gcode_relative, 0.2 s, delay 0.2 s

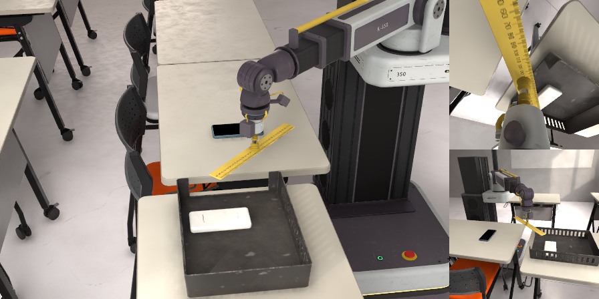R 409 -496 824, 0 0 -100, 70 71 0, 0. Camera 1732 -702 1627, -85 8 -51, 11 99 -2

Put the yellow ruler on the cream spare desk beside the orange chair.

G91 G1 X-35.7 Y-1.8 Z-0.6 A-0.1 B0.3 C-8.0 S0.0
